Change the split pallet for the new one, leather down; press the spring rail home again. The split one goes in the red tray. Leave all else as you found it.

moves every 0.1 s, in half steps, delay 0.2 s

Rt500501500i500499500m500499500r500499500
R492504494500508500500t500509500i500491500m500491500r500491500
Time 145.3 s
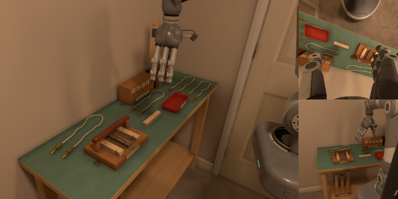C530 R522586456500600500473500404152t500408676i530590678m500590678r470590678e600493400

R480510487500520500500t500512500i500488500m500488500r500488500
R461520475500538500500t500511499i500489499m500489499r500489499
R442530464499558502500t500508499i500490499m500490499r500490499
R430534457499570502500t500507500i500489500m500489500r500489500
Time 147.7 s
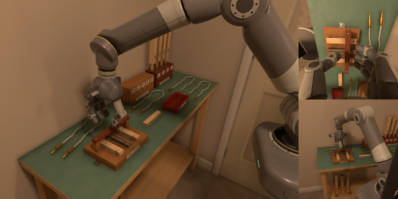C530 R468624422496600503416495555037t500469674i530530677m500530677r470530677e557514393

R505512506
R511528516
R516544522
R516554525
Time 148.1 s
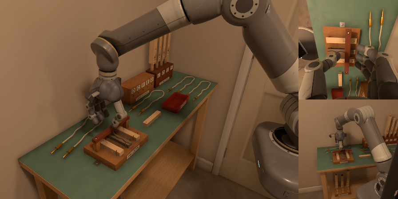C530 R469627423496600503416495555045t500465676i530533678m500533678r470533678e557515394

R511548516
R504534505
R502516501
R501506498
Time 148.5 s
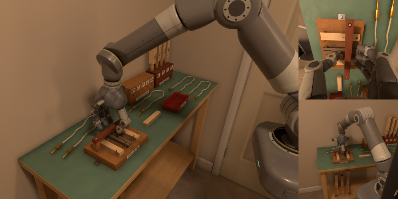C530 R471637427496600503416495555045t500465676i530533678m500533678r470533678e555517396

hold
R500500500
Rt500504500i500496500m500496500r500496500
Rt500505500i500495500m500495500r500495500
Rt500505500i500495500m500495500r500495500
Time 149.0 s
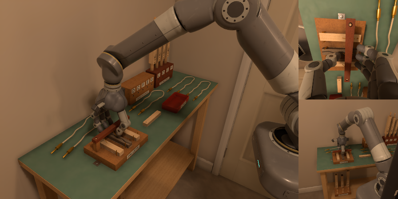C530 R472637427496600503416495555045t500465676i530533678m500533678r470533678e554517396

Rt500505500i500495500m500495500r500495500
Rt500505500i500495500m500495500r500495500
Rt500505500i500495500m500495500r500495500
Rt500505500i500495500m500495500r500495500
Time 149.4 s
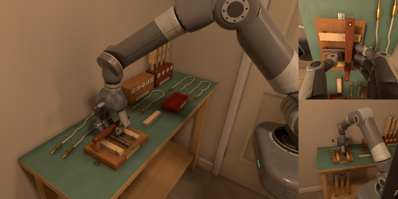C530 R472637427496600503416495555033t500470676i530527678m500527678r470527678e554517396

Rt500505500i500495500m500495500r500495500
Rt500505500i500495500m500495500r500495500
Rt500505500i500495500m500495500r500495500
Rt500505500i500495500m500495500r500495500
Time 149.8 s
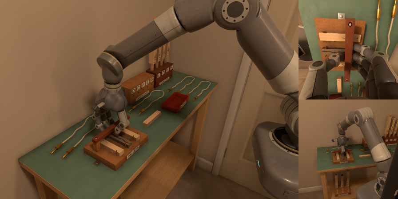C530 R472637427496600503416495555021t500476676i530521678m500521678r470521678e554517396

Rt500499500i500499500m500499500r500499500
Rt500510496i500495498m500495498r500495498
Rt500522490i500489495m500489495r500489495
Rt500530485i500485493m500485493r500485493
Ri500485494m500485494r500485494
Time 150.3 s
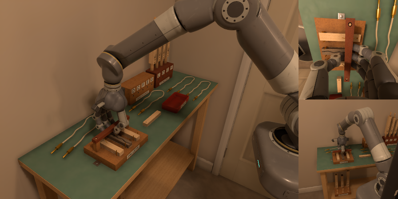C530 R472637427496600503416495555016t500478676i530518678m500518678r470518678e554517396

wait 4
R500496500
hold
hold
R500488500
R500480500
R501476498
R500480500
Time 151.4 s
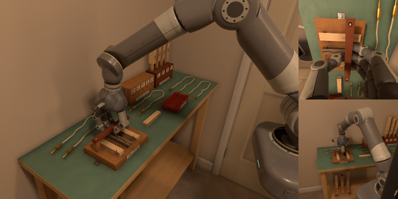C530 R471637427496600503416495555013t500480675i530517677m500517677r470517677e554517396

R500478500
R502472501
R502480501
hold
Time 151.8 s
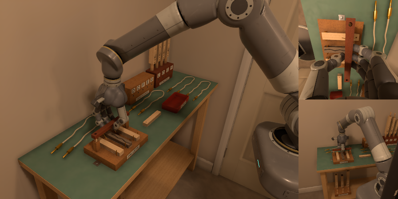C530 R472632426496600503416495555013t500480675i530517677m500517677r470517677e556515396

hold
hold
hold
hold
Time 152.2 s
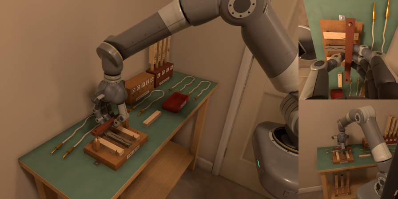C530 R472629427496600503416495555013t500480675i530517677m500517677r470517677e557514396

R500502500
hold
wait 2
R498482493500506500500
R494468485500514500500
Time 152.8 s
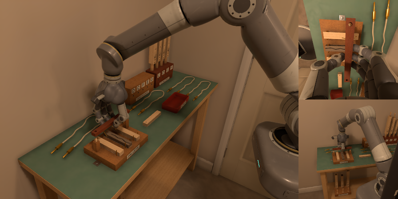C530 R472630427496600503416495555013t500480675i530517677m500517677r470517677e557515396

R485470466500534500500
R477482447500558500500
R471492433501572498500
R468496426501578498500
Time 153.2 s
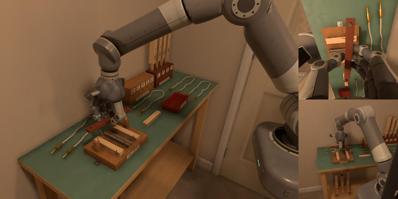C530 R470624421496600503429495570013t500480675i530517677m500517677r470517677e558514393

R468500426500582500500
R468500426500582500500
R468502426500580500500
R467506425502580501500
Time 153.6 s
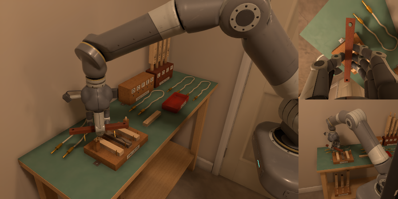C530 R462624403500600505489495599013t500480675i530517677m500517677r470517677e552519378

R467526427500580500500
R471550435500572500500
R481574458500546500500
R493584482500520500500
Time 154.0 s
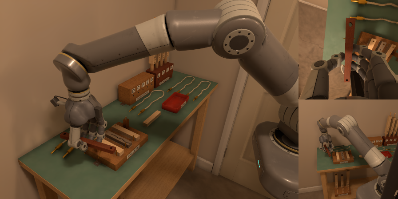C530 R455630387503600505547494588013t500480675i530517677m500517677r470517677e545529367

R500574497
R500560503
R502542501
R500526500500500503500
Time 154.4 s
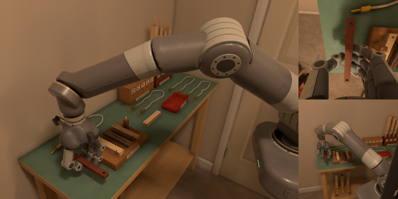C530 R454646385504600505554494584013t500480675i530517677m500517677r470517677e540537365

R500512500
Rt500527487i500485494m500485494r500485494
hold
hold
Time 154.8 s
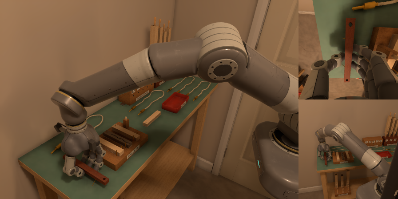C530 R454650385503600505555494584013t500480675i530517677m500517677r470517677e540538364

Rt500514494i500492497m500492497r500492497
R500502500t500501500i500499500m500499500r500499500
Rt500499500i500501500m500501500r500501500
Rt500498500i500503500m500503500r500503500
Rt500497500i500504500m500504500r500504500
R502498501t500497500i500504500m500504500r500504500
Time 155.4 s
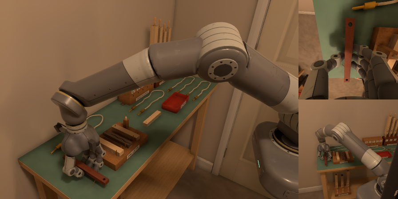C530 R454650385503600505555494584018t500478675i530519678m500519678r470519678e540538364

R502484501i500504500m500504500r500504500
R500466500t500498500
R500446500t500498500i500502500m500502500r500502500
R500430503
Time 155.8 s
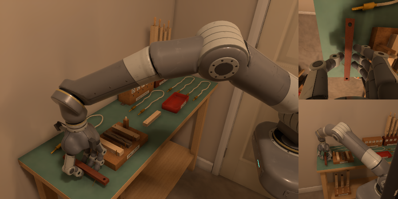C530 R454646385503600505555494584025t500475675i530524678m500524678r470524678e541537364

R505420506
R511420518
R528442546
R548468576498500499500
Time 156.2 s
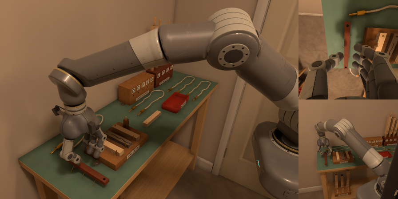C530 R455630387502600505555495584027t500474675i530524678m500524678r470524678e545529366

R558488592t500499500
R560496593
R560502593
R558506589
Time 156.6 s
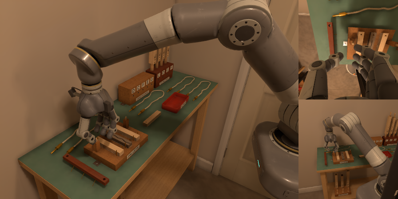C530 R467625405502600504555495584028t500473676i530525678m500525678r470525678e552520373

R547522573
R531540551
R515544526
R506534509
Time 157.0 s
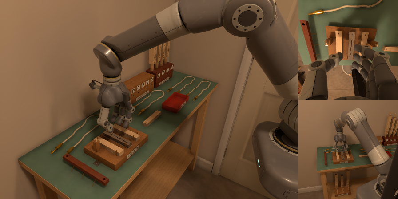C530 R477630422503600504555495584028t500473676i530525678m500525678r470525678e554517379

R502516501
hold
R500500500
hold
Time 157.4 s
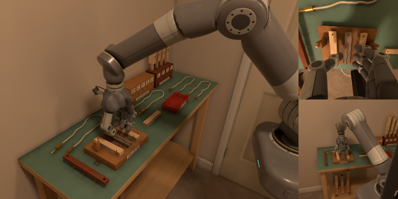C530 R478635423503600504554495584028t500473676i530525678m500525678r470525678e552518380

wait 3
R500512500
R500524500
R500532500
R500532500
R500526500
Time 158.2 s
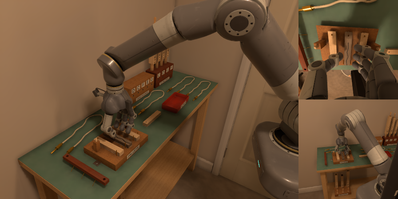C530 R478639423503600504554495584028t500473676i530525678m500525678r470525678e551520380

R500520500
hold
R500502500
hold
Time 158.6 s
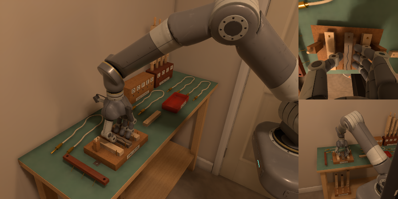C530 R478644423503600504555495584028t500473676i530525678m500525678r470525678e549522380

hold
R500502500t500504500i500495500m500495500r500495500
R500504500
R500504500t500504500
Rt500504500i500495500m500495500r500495500
